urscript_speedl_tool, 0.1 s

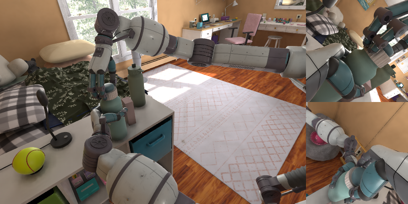R -193 301 543, 0 100 0, -30 0 -95, 60, tips 21 18 153, 30 100 154, 5 98 154. L -180 403 563, 49 16 85, 87 0 -50, 58, tips 22 -19 152, 30 -98 153, 6 -97 154. Camera 540, -3 56 83, 100 6 0

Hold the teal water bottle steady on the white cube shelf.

speedl(in_tool([-0.001, -0.001, 0.024, 0.00, 0.00, 0.00]), a=5) # right
rq_move(158) # right
set_thumb([0.000, 0.000, 0.000]) # right
set_index([0.000, 0.000, 0.000]) # right
set_middle([0.000, 0.000, 0.000]) # right
speedl(in_tool([0.000, 0.000, 0.000, 0.00, 0.00, 0.00]), a=5) # left
rq_move(162) # left
set_thumb([0.000, 0.000, 0.000]) # left
set_index([0.000, 0.000, 0.000]) # left
set_middle([0.000, 0.000, 0.000]) # left
